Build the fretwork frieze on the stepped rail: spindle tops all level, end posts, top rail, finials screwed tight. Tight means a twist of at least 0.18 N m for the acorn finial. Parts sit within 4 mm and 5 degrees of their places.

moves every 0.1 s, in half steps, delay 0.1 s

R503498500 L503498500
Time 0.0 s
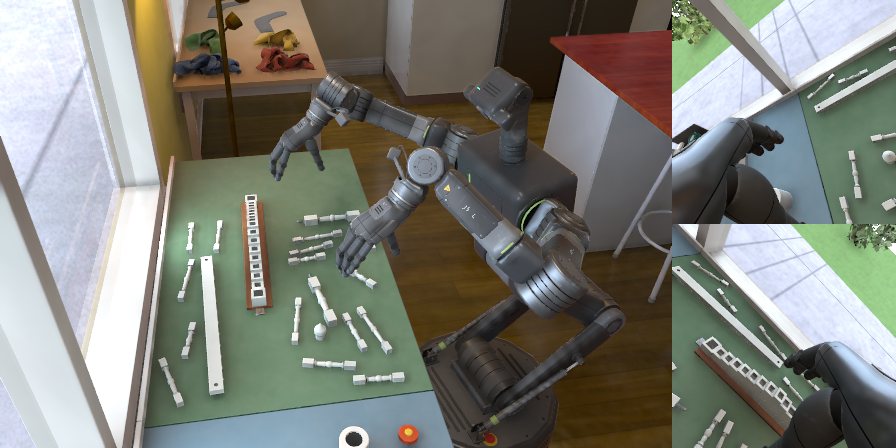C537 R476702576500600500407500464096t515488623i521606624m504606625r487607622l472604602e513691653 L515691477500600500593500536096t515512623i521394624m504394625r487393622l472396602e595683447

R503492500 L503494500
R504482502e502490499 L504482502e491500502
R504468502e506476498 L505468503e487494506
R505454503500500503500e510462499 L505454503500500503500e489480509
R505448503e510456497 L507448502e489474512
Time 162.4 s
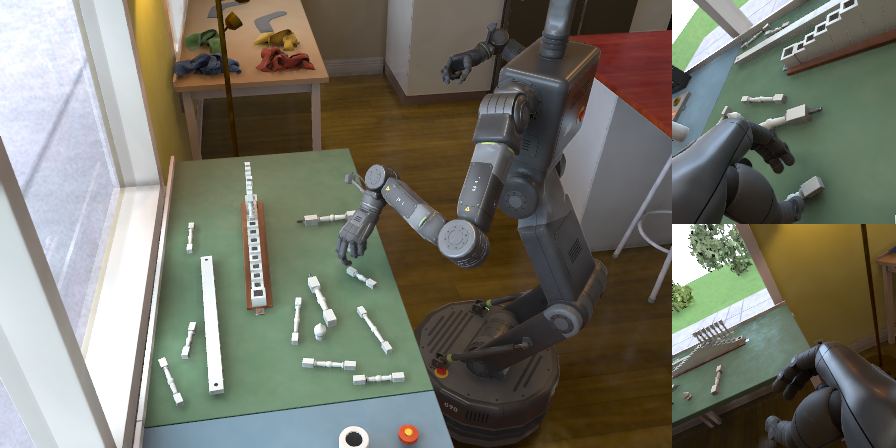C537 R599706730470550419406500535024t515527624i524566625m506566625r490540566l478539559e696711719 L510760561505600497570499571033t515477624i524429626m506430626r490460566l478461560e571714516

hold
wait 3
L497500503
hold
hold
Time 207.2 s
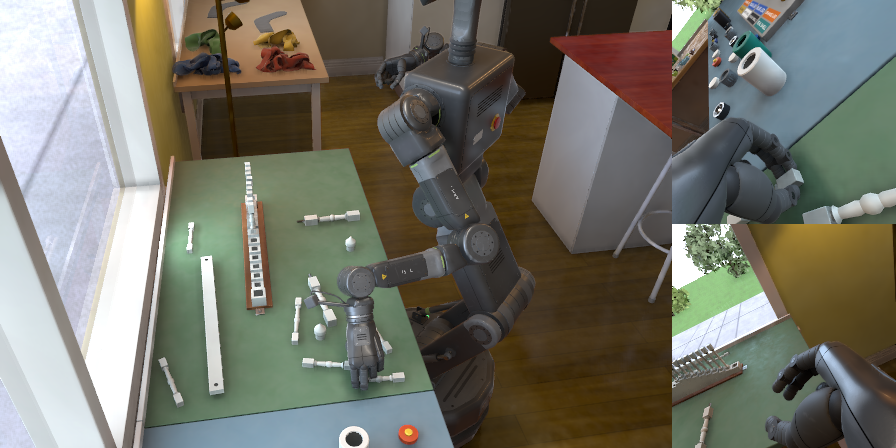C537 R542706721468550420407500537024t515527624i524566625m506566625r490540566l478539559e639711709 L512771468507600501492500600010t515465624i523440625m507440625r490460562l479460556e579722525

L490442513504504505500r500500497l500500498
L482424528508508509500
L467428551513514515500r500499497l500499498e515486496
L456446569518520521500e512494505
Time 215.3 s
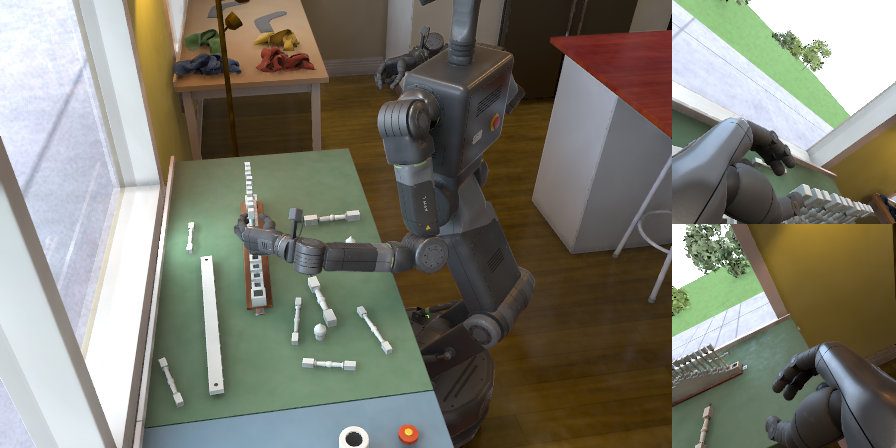C537 R542706721468550420407500537024t515527624i524566625m506566625r490540566l478539559e639711709 L448727557476515596597497524026t515473624i524433626m507433625r490460566l479461559e555738539

L533498425475476471500
L533500425475476471500
L533502425474476472500
L535502426474478472500
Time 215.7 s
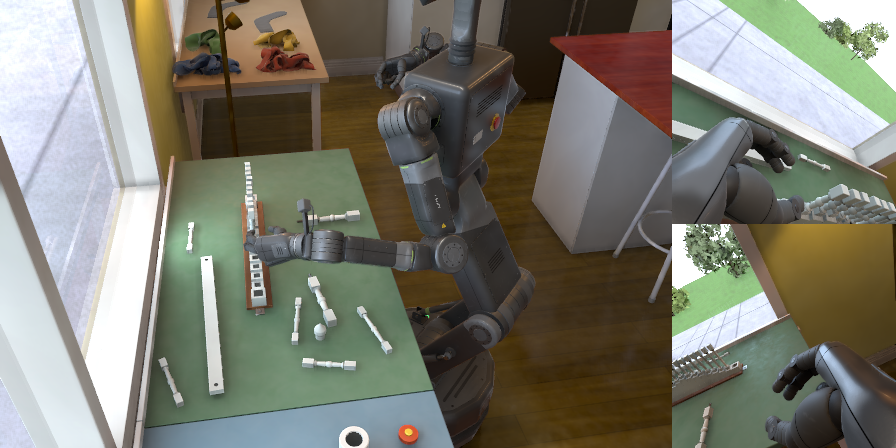C537 R542706721468550419407500537024t515527624i524566625m506566625r490540566l478539559e639711709 L455727542467536587590485540032t515477624i524430626m507429625r490460566l479461559e564732530

L532506429475478471500
L532510429475476471500
L530514430475476471500
L530518433474476472500
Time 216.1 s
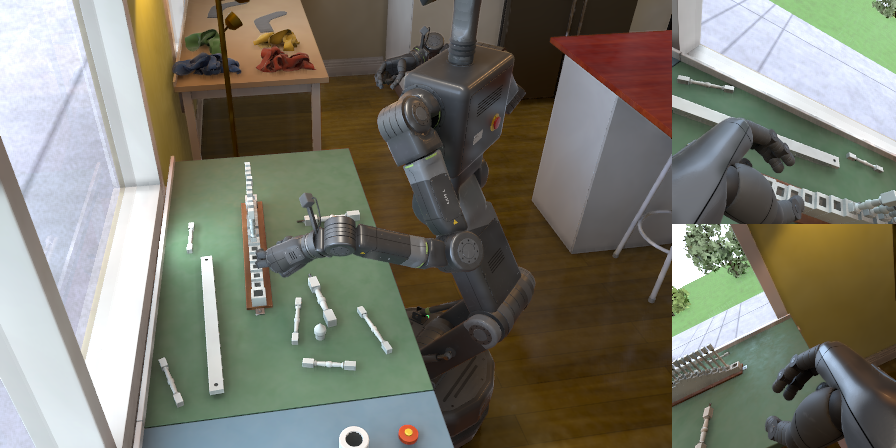C537 R542706721468550420407500537024t515527624i524566625m506566625r490540566l478539559e639711709 L461729528463555575579476556032t515477624i524430626m507429625r490460566l479461559e570725523

L528520437474478472500
L526524438474476472500
L526526438475476471500
L525528440474476469500
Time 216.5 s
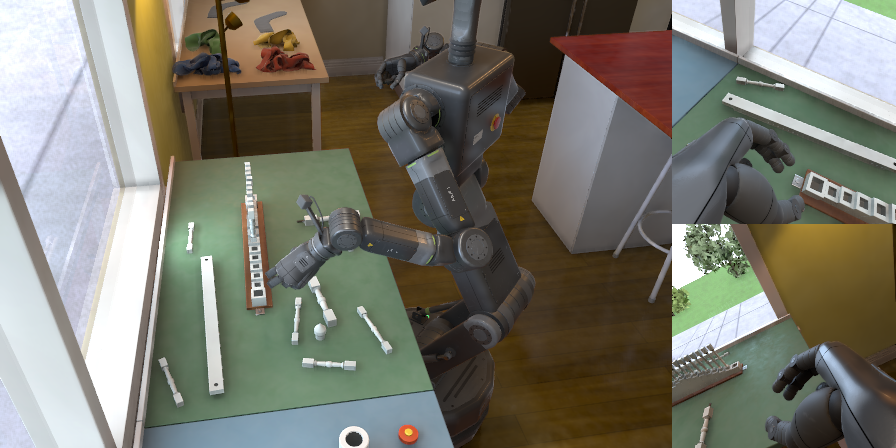C537 R542706721468550420407500537024t515527624i524566625m506566625r490540566l478539559e639711709 L467733515464573559565474572032t515477624i524430626m507429625r490460566l479461559e573720518

L523530441474478469500
L523530444474478472500
L525530442474476472500
L525530442474476472500
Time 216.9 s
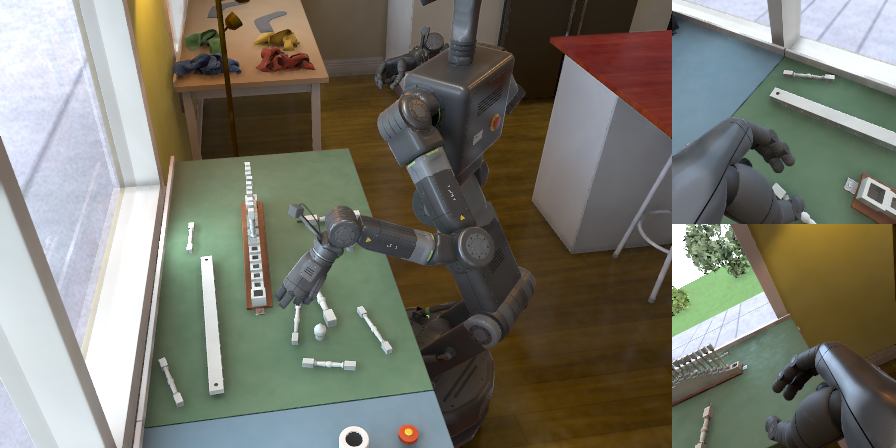C537 R542706721468550420407500537024t515527624i524566625m506566625r490540566l478539559e639711709 L473739503472587541548476584032t515477624i524430626m507429625r490460566l479461559e573716513

L523530441474476469500
L523532441474476469500
L522532439474476469500
L520536444474478472500
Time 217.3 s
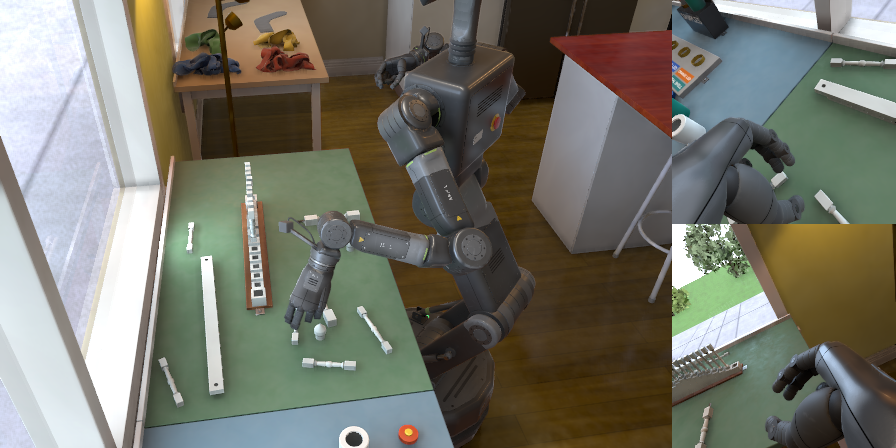C537 R542706721468550420407500537024t515527624i524566625m506566625r490540566l478539559e639711709 L478745491484596522530483594032t515477624i524430626m507429625r490460566l479461559e570714509

L517550455474478472500
L511562470475478474500
L502560487482482479500
L497546497487488485500
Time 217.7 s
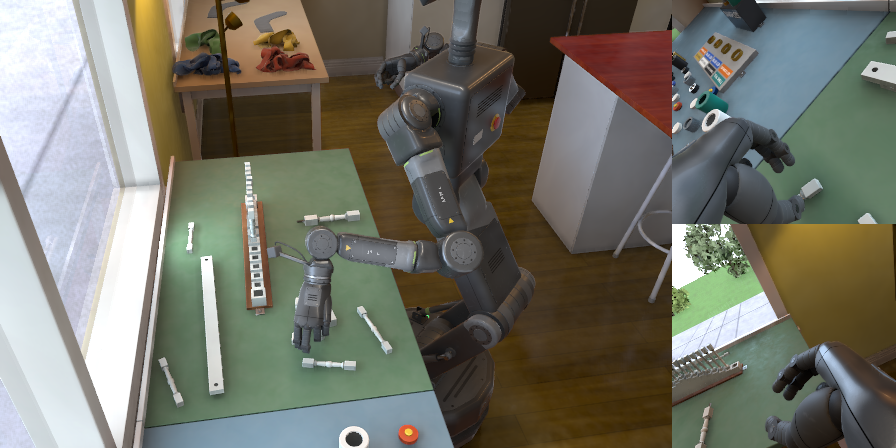C537 R542706721468550420407500537024t515527624i524566625m506566625r490540566l478539559e639711709 L483755481500600505514495599032t515477624i524430626m507429625r490460566l479461559e564715507

L497526500
L498512501
L498502501499500498500
hold
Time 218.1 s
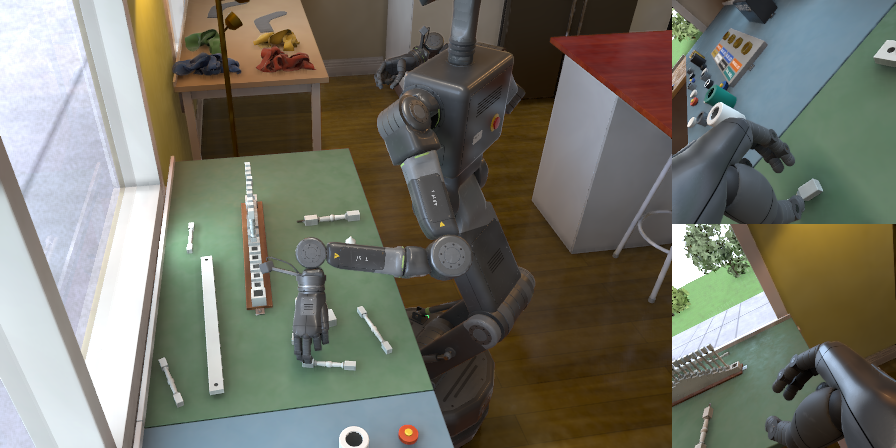C537 R542706721468550420407500537024t515527624i524566625m506566625r490540566l478539559e639711709 L483761480507600500509500600032t515477624i524430626m507429625r490460566l479461559e561717507

L498498501
hold
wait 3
L501498502
hold
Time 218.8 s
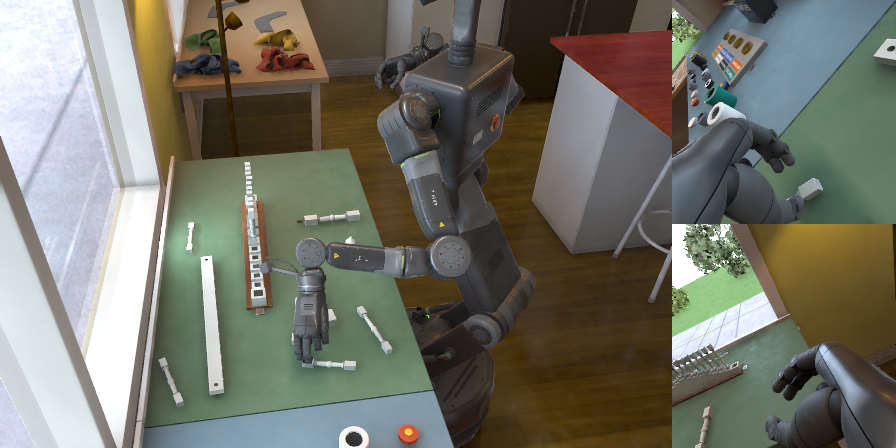C537 R542706721468550420407500537024t515527624i524566625m506566625r490540566l478539559e639711709 L483761480507600499509500600032t515477624i524430626m507429625r490460566l479461559e560717507

hold
hold
L497508503
L497516503
L495528504
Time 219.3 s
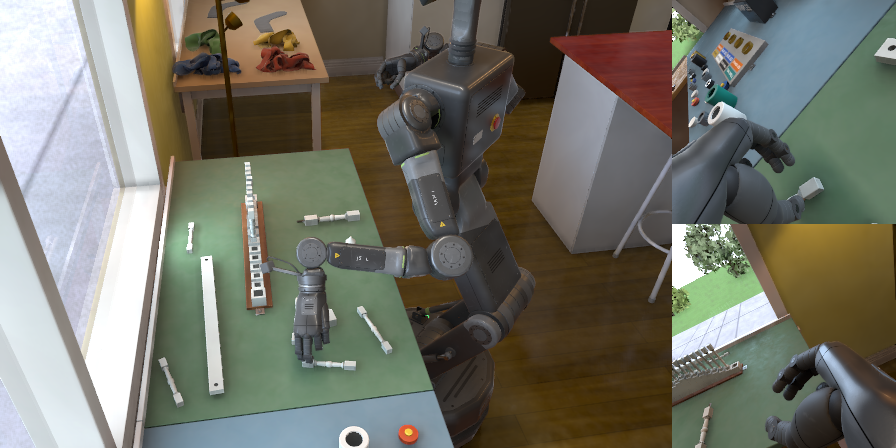C537 R542706721468550420407500537024t515527624i524566625m506566625r490540566l478539559e639711709 L483761481507600499509500600032t515477624i524430626m507429625r490460566l479461559e561717507

L497534503
L497536503e502504506
L498532504t500497500i500503500m500503500
L498526501t500496500m499502500
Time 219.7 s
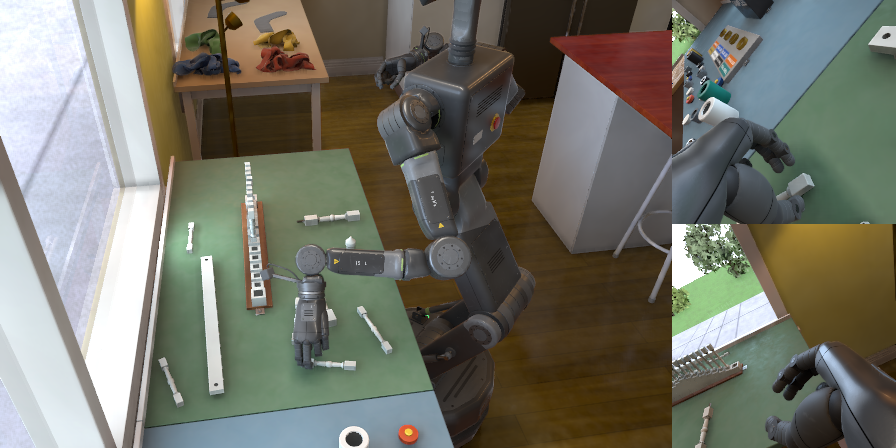C537 R542706721468550420407500537024t515527624i524566625m506566625r490540566l478539559e639711709 L483767481507600499509500600032t515477624i524430626m507429625r490460566l479461559e561718509

L498520501t500490498i499506499m499504499r500500498l500499499
L497512500t500498500i499502500m500501500r500500501l500500501
Lt500502500i500499500m500501500r500500501l500500501
Lt500504501
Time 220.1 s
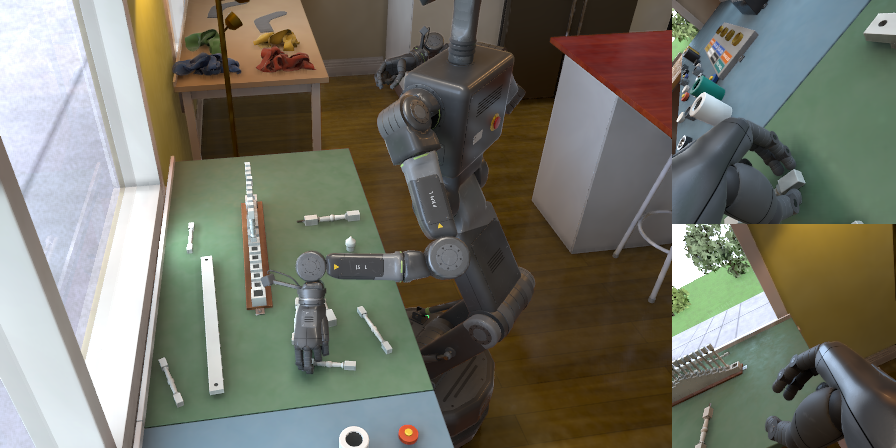C537 R542706721468550420407500537024t515527624i524566625m506566625r490540566l478539559e639711709 L483771481507600499509500600021t515470623i523435625m506433625r490460565l479461559e560719510

Lt500499500i500503500m500502500
Lt500496500i500505500m500504500
Lt500496500i500505500m500504500
Lt500497500i500505500m500504500
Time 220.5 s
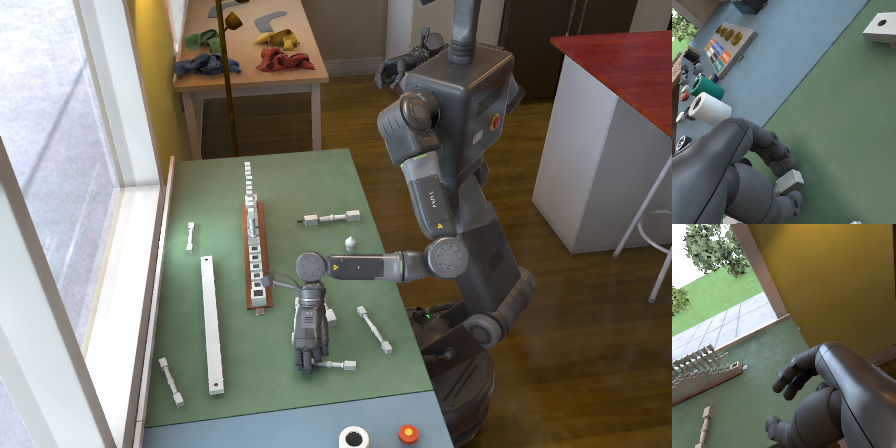C537 R542706721468550420407500537024t515527624i524566625m506566625r490540566l478539559e639711709 L483772481507600499509500600021t515471624i524436626m506435625r490460566l479461560e560719510

Lt500497500i500505500m500504500
Lt500497500i500506500m500504500
Lt500501500i500501499m500505500
Li500500499m500502500
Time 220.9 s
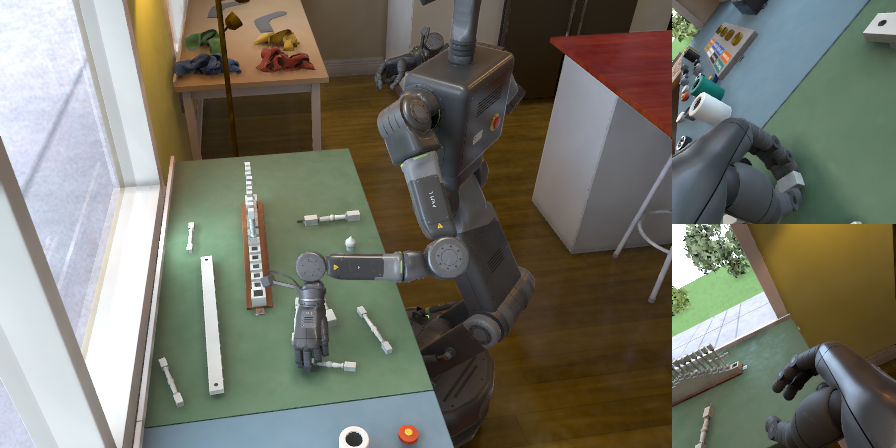C537 R542706721468550420407500537024t515527624i524566625m506566625r490540566l478539559e639711709 L483772481507600499509500600013t515469624i524441626m506440625r490460566l479461560e560719510

Lt501491498i499505499m500502499r500500499l500500499
Lt502482495i498509498m500505497r500500497l500500497
L498498501t502477492i498512496m500508496l501500497
L500486500r500500497l501499497
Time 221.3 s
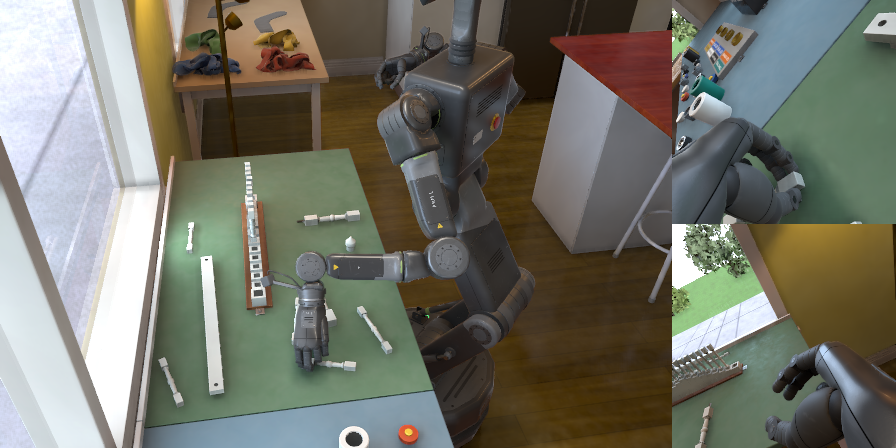C537 R542706721468550420407500537024t515527624i524566625m506566625r490540566l478539559e639711709 L483772481507600499509500600011t515468624i524442626m506441625r490460565l479461559e560719510

L498468501501500502500i498513496m499509496r500500497l501499497
L495438504504504505500r500500497
L491418511508508509500i497512495r500500497l500500498e513478484
L486416520516514516500e521480488
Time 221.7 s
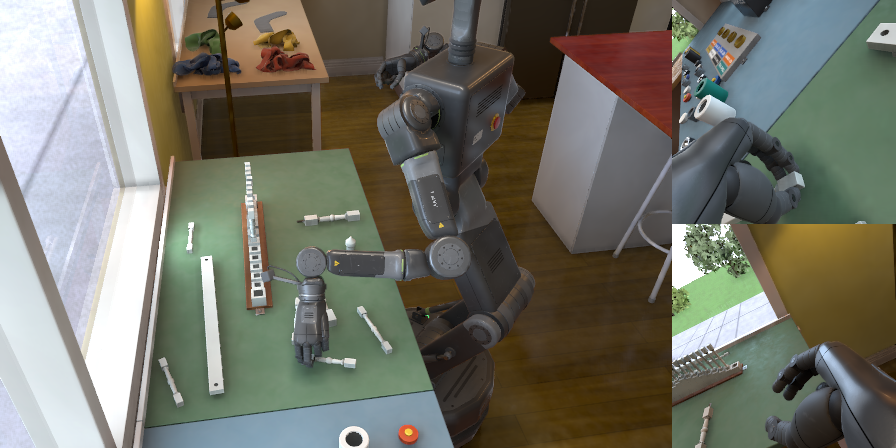C537 R542706721468550420407500537024t515527624i524566625m506566625r490540566l478539559e639711709 L482766481506600500509499600010t515467624i525443626m506441625r490460561l479460555e561718509

L480428530522520523500r500499497l500500498e526486496
L477442535525522526500e529494507
L477446535526524528500e528494508
L474448535526524528500t503479493r500499498l500499499
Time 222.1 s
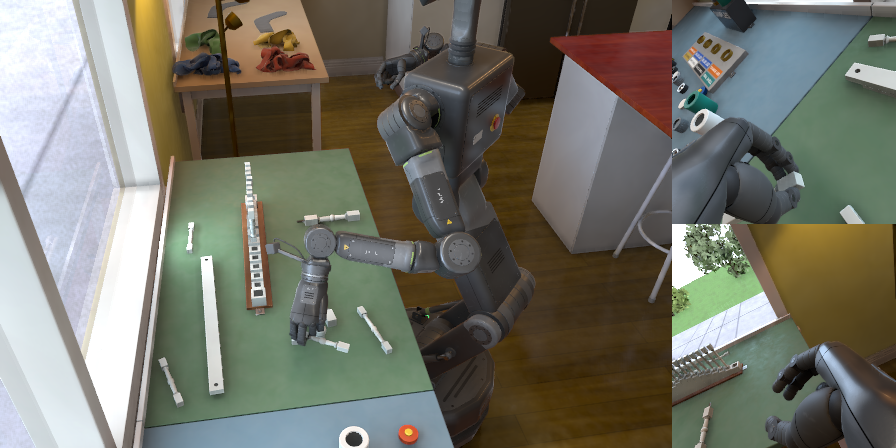C537 R542707721468550420407500537024t515527624i524566625m506566625r490540566l478539559e639711709 L479753486494599512521490597010t515467624i524443626m506441625r490459558l479460553e565715508

L474450535526524528500
L474450535526524528500
L476450533526524528500t504479493r499498499l500499499
L474450535528524526500
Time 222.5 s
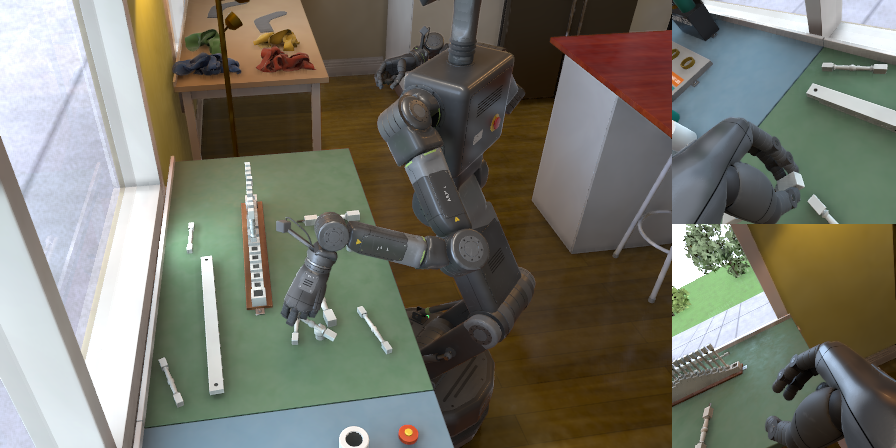C537 R542706721468550420407500537024t515527624i524566625m506566625r490540566l478539559e639711709 L474743493480593530538479590010t515467624i524443626m506441625r490458556l478459552e569715509

L474452535528522526500
L471454540527522529500
L472458544527524529500
L470462551526524528500
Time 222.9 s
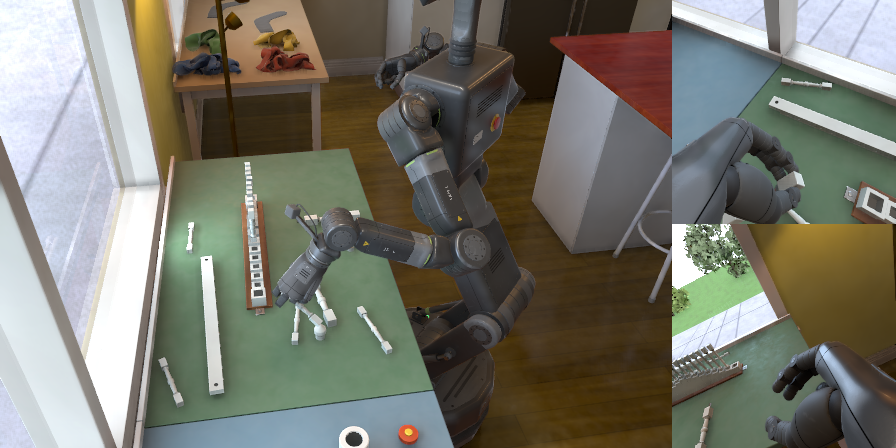C537 R542706721468550420407500537024t515527624i524566625m506566625r490540566l478539559e639711709 L469733501470582549555473579010t515467624i524443626m506441625r490457556l478458551e570716511

L470466557526524528500
L466472565526522528500
L467478572528524526500
L465484579526524525500
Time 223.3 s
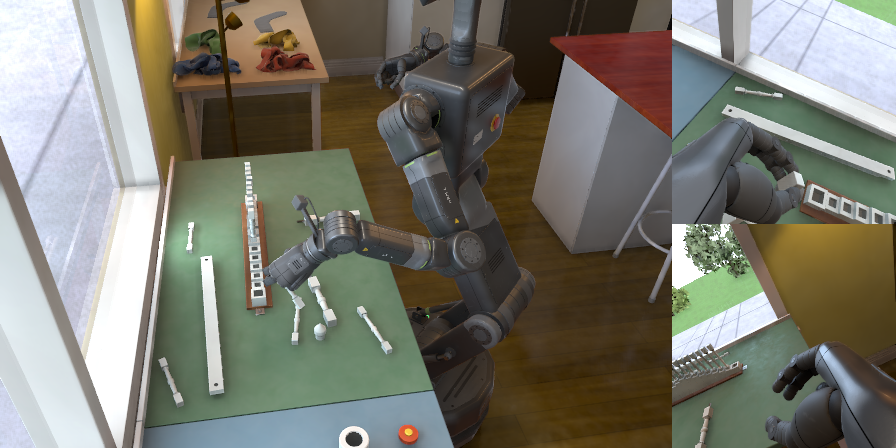C537 R542706721468550420407500537024t515527624i524566625m506566625r490540566l478539559e639711709 L463726512465566567572473564010t515467624i524443626m506441625r490457556l478458551e567720514

L465488582525524526500
L463490586526522528500
L463492589527522529500
L462494592528524526500
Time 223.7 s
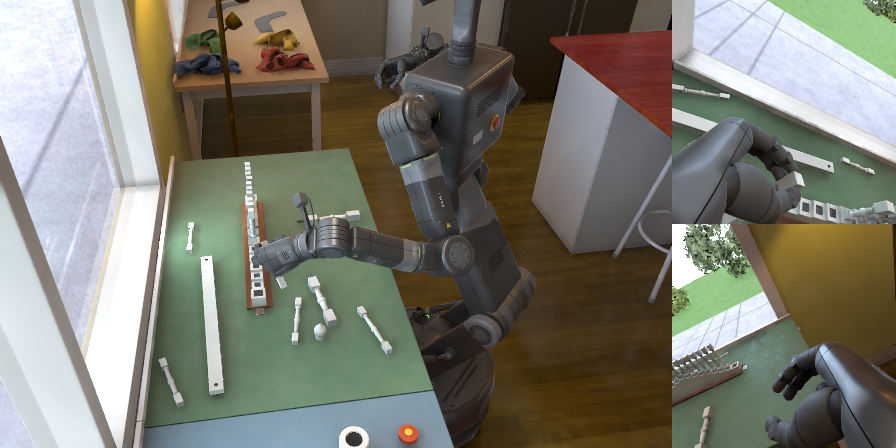C537 R542706721468550420407500537024t515527624i524566625m506566625r490540566l478539559e639711709 L457723527467548581585477548010t515467624i524443626m506441625r490457556l478458551e563727520

L462494595526524528500
L461494593526524528500
L461496593526522528500
L464510591525522526500
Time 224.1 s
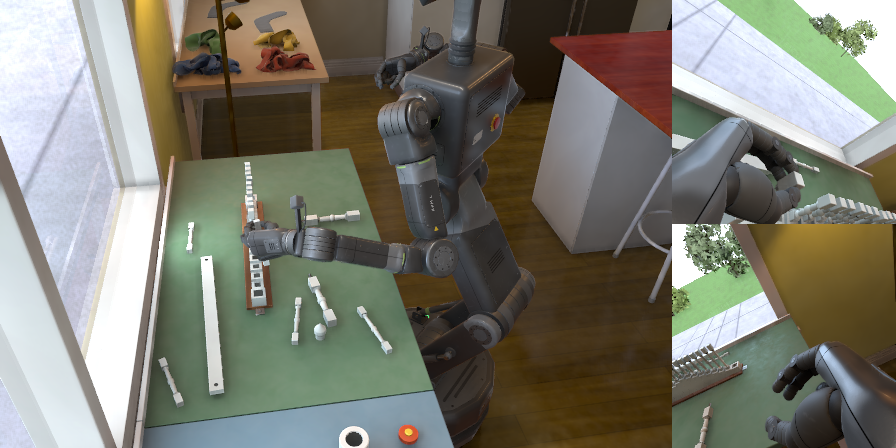C537 R542706721468550420407500537024t515527624i524566625m506566625r490540566l478539559e639711709 L450721545473527593594487531010t515467624i524443626m506441625r490457556l478458551e556734530

L469524587522520523500
L479534565517516517500
L486530543512510511500
L496520519i497513495
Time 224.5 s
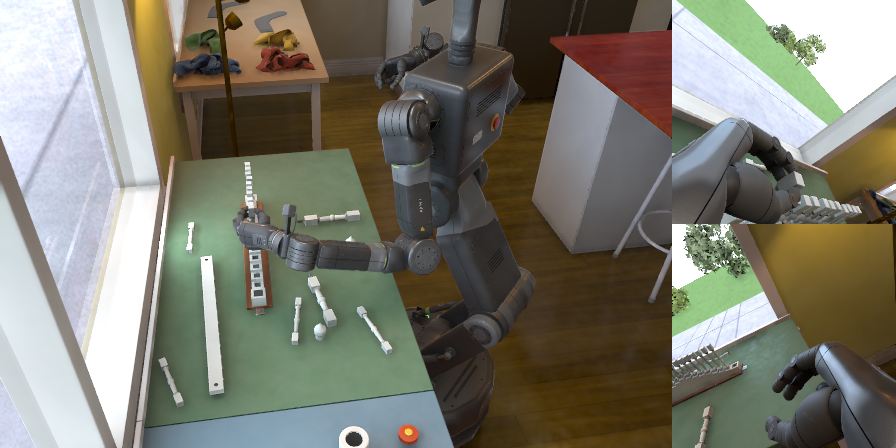C537 R542706721468550420407500537024t515527624i524566625m506566625r490540566l478539559e639711709 L445724561483509598599498517010t515467624i524443626m506441625r490457556l478458551e549740541

hold
hold
hold
hold
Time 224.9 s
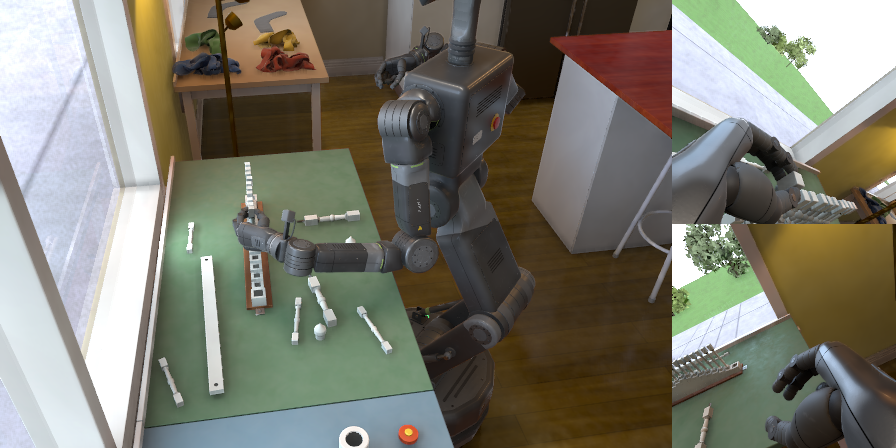C537 R542706721468550420407500537024t515527624i524566625m506566625r490540566l478539559e639711709 L445726564485507599599500515010t515467624i523443626m506441625r490457556l478458551e548740543

hold
hold
L496502498
hold
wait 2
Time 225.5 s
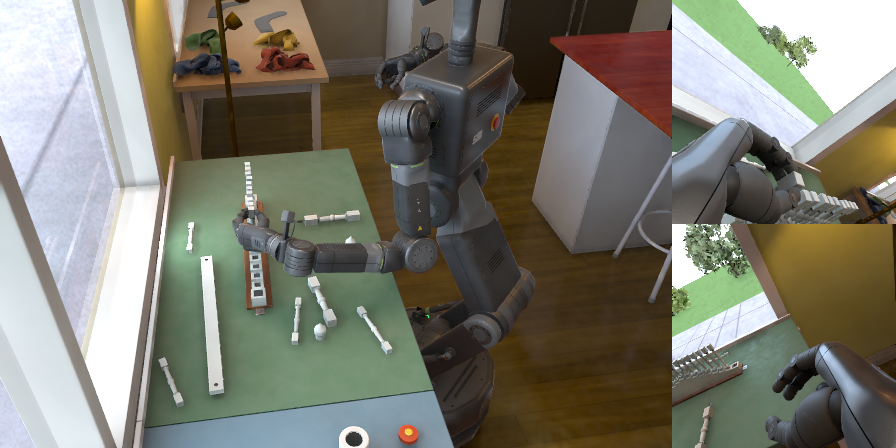C537 R542706721468550420407500537024t515527624i524566625m506566625r490540566l478539559e639711709 L444726563485507599599500515010t515467624i523443626m506441625r490457556l478458551e548740543

L495506504502498496500
L495514507505496493500
L495520507505496493500
L495520504
L496516501500498497500
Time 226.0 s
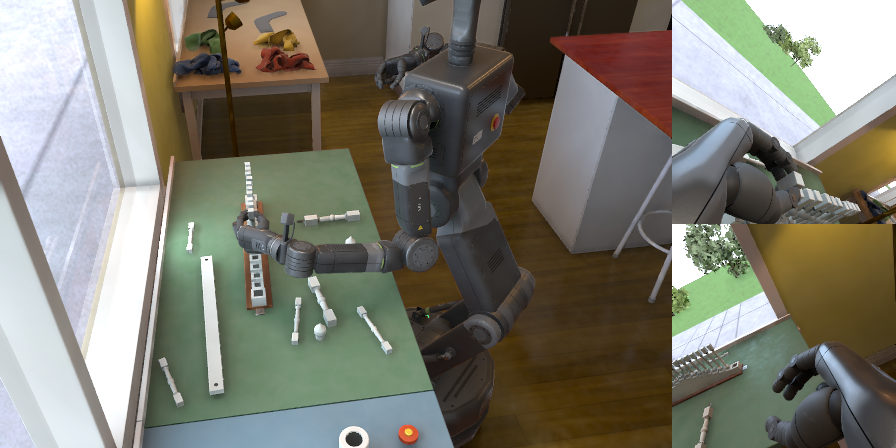C537 R542706721468550420407500537024t515527624i524566625m506566625r490540566l478539559e639711709 L444729564483505598598497517010t515467624i523443626m506441625r490457556l478458551e549741545

L497512500
hold
hold
hold
L497506500t504470487i497519492m499513494r500500501
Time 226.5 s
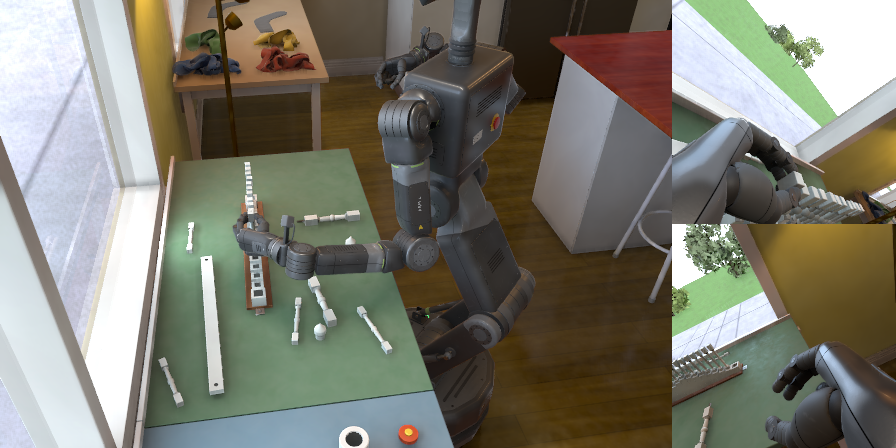C537 R542706721468550420407500537024t515527624i524566625m506566625r490540566l478539559e639711709 L444730564482505598598496518010t515467624i523443626m506441625r490457556l478458551e549741545

L497510500t505463482i496522490m499516492
L497516500t505462481i496523489m499517491
L497520500r500500499
L497524500t504462480
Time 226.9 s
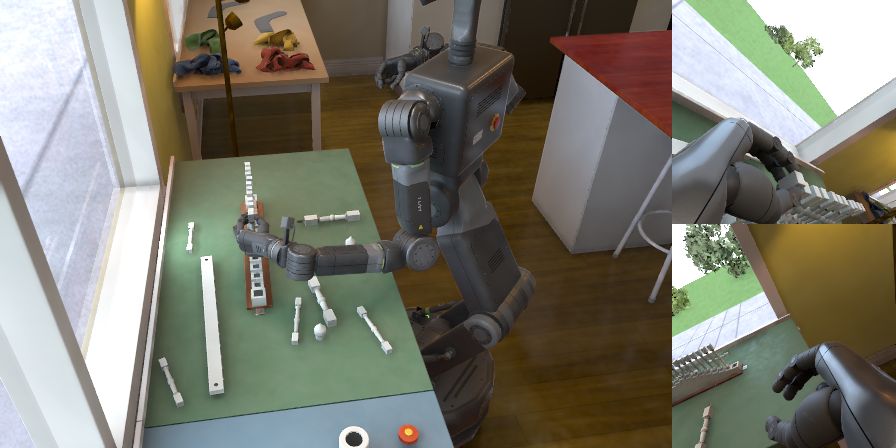C537 R542706721468550419407500537024t515527624i524566625m506566625r490540566l478539559e639711709 L444731564482505598598496518009t516467624i524443626m506442625r490457556l478458551e549741545

L497526500
L500528500499498498500
L500526500
L499522498t503463481i496524488
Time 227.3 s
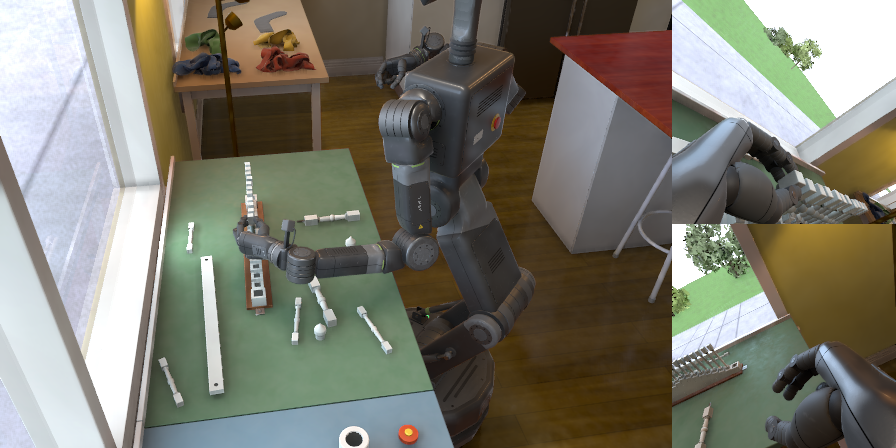C537 R543707721468550419407500537024t515527624i524566625m506566625r490540566l478539559e639711709 L444733564482504598598497518009t517466624i523442626m505442625r490457556l478458551e549741546

hold
Lt504462480i496522490m500518490
hold
hold
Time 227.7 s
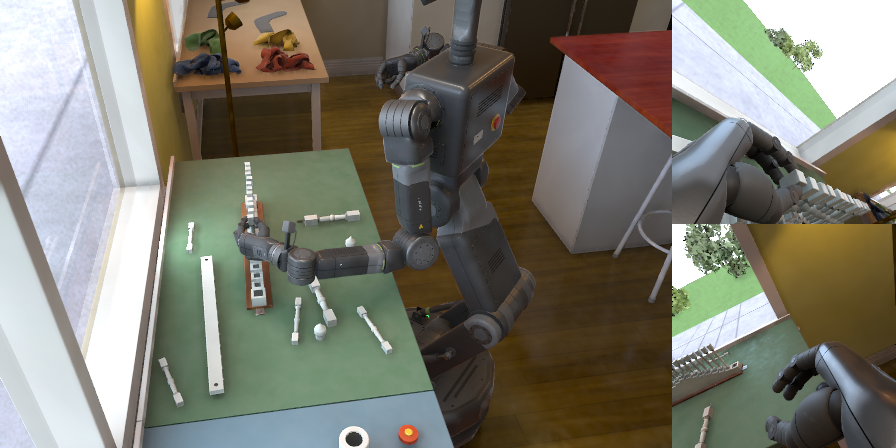C537 R542707721468550419407500537024t515527624i524566625m506566625r490540566l478539559e639711709 L444734564481504598598497519008t519466624i525442626m501444624r490457556l478458551e549741547

L500508500t500466484i494520491m505512494
L500504500t499470486i494519492m505511494
L501496502t497472488i492518493m503509496
L500490500t496479492i491514494m500506497
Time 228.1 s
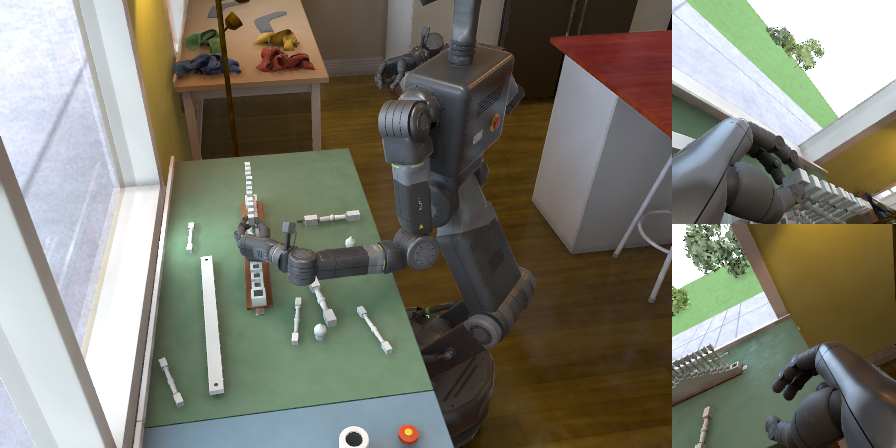C537 R542706721468550420407500537024t515527624i524566625m506566625r490540566l478539559e639711709 L444735564481505598598496519008t521467624i530443626m506444624r490457556l478458551e549741547

L500490500t499493498i498505498m499503498
Lt502501500i504500500m499502499
L498496501t503501500i504499500m499501499
Lt502501500i502498500m500500499
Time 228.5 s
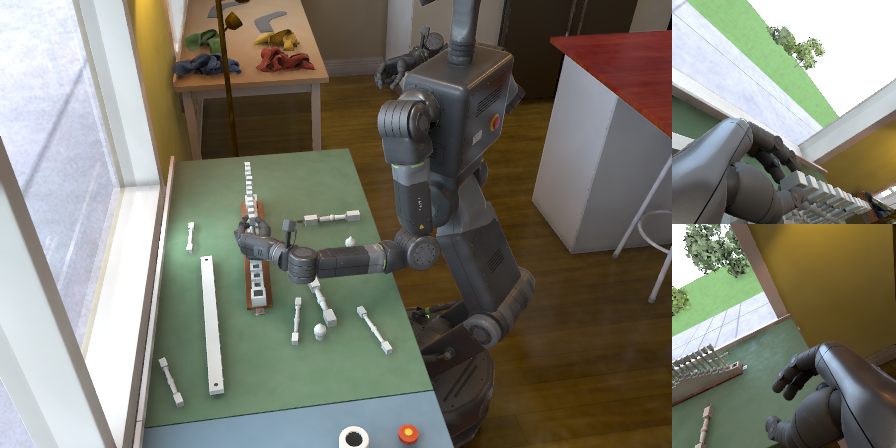C537 R542706721468550420407500537024t515527624i524566625m506566625r490540566l478539559e639711709 L444734564481505598598496519012t519469625i529442626m504442625r490457556l478458551e550741546

Lt502501499i501497499m500499499
Lt500504499i500493499m500495499r500501501l500501501
Lt497506500i499492500m501491501r500501502
Lt496503500i497494500m502492501r500502506l500501504
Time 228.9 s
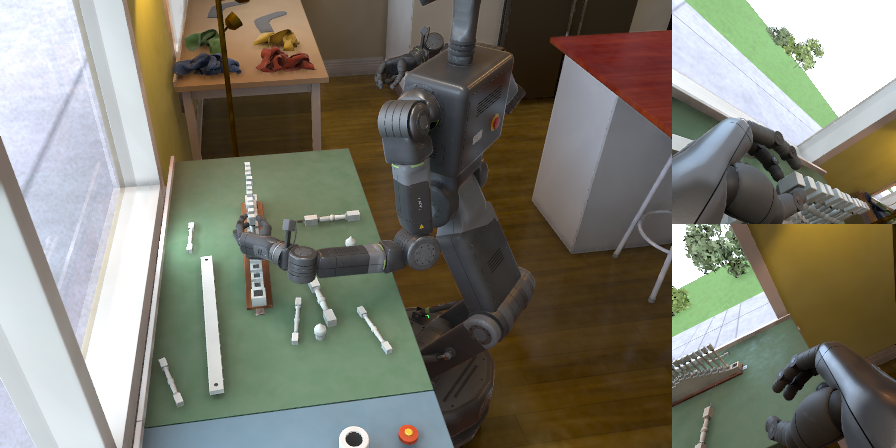C537 R542706721468550420407500537024t515527624i524566625m506566625r490540566l478539559e639711709 L444733564481505598598496519020t520472624i530437625m504438624r490458556l478459551e550741547

Lt496500500i495498500m502497501r500501504
L499500498r500503504l501501506
L499492490i497500500r500502503
L499482480t499499500r500501503l501501504
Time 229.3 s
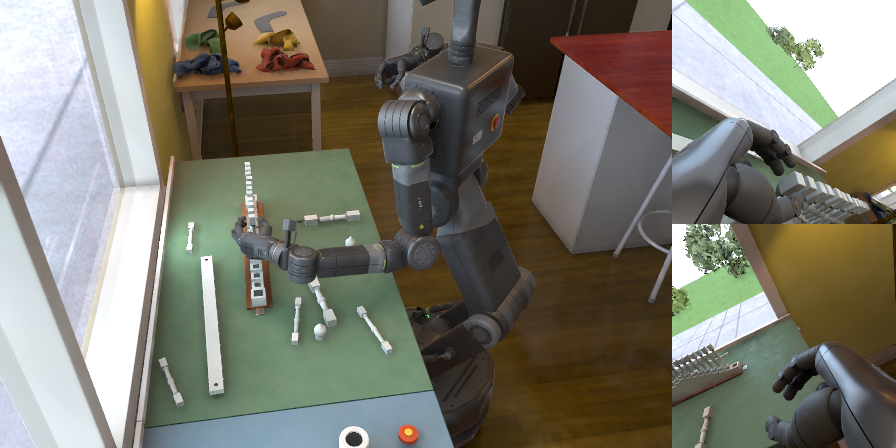C537 R542706721468550420407500537024t515527624i524566625m506566625r490540566l478539559e639711709 L444733564481505598598496519026t516474624i525433625m506433625r490460562l478460557e550741547

L495462470494502500500e488494471
L487450469487502498500r500499502
L466444497478502495500
L449452533468504493500t500504500i500497500m500496500
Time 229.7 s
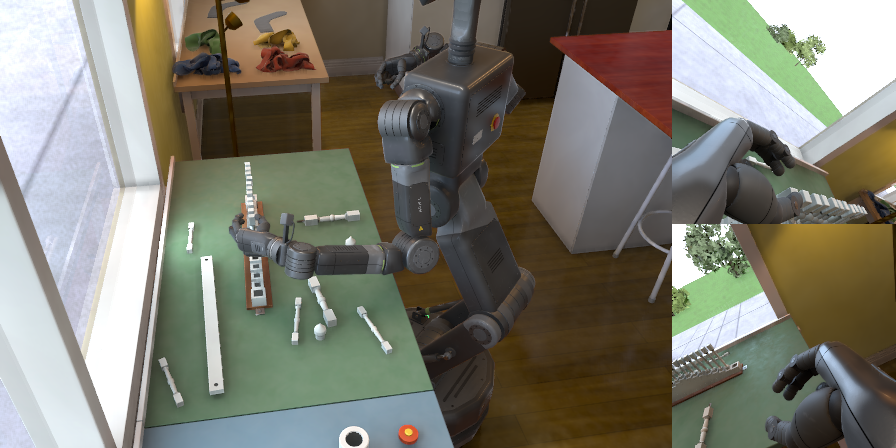C537 R542706721468550420407500537024t515527624i524566625m506566625r490540566l478539559e639711709 L443726559482510598598496518025t515473624i524433625m506433625r490460565l479461559e548740542

L437454561461504491500
L435458568458504491500i500497500r500500501
L435462568458504491500
L436466567457504492500e389470468
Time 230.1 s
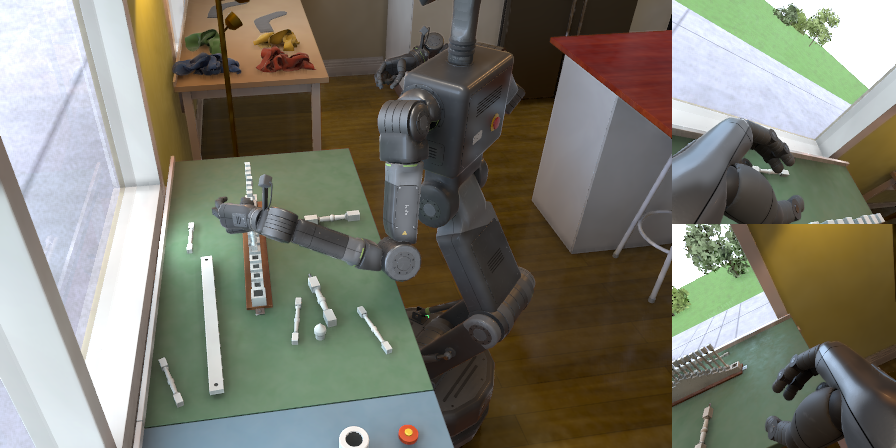C537 R542706721468550420407500537024t515527624i524566625m506566625r490540566l478539559e639711709 L433719569486534593599495516032t515477624i524430625m506429625r490460566l479461560e536737531

L438474563457504492500e385466479
L438484563457504492500
L438500563458504491500
L441510563458504491500
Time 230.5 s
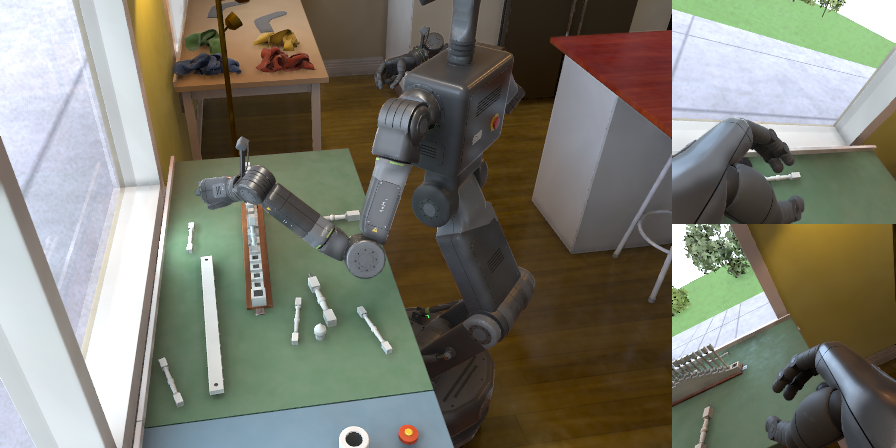C537 R542706721468550420407500537024t515527624i524566625m506566625r490540566l478539559e639711709 L421716580492559580599494515033t515477624i524429625m506429625r490460566l479461560e515731526

L442522562458504491500
L444532561458504491500
L445544559459504492500
L447554558459504492500
